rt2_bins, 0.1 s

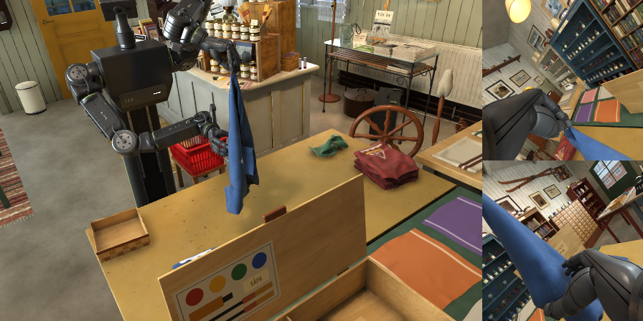R 581 152 309, 83 54 -10, 55 -84 0, 63, tips 13 4 105, 17 85 106, 4 74 105, -10 77 102, -23 70 92. L 641 140 572, 27 27 -92, -66 -65 -39, 0, tips 10 -40 103, 18 -38 104, 3 -43 106, -11 -38 102, -23 -40 92. Base. Camera 1544 -347 888, -75 41 -52, 51 85 -8

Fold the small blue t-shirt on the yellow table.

0 128 128 128 128 128 128 71 128 129 128 128 128 128 128 127 128 128 127 128 128 127 128 128 128 128 128 128 128 255 128 128 128 128 128 128 128 128 128 128 128 128 128 128 128 128 128 128
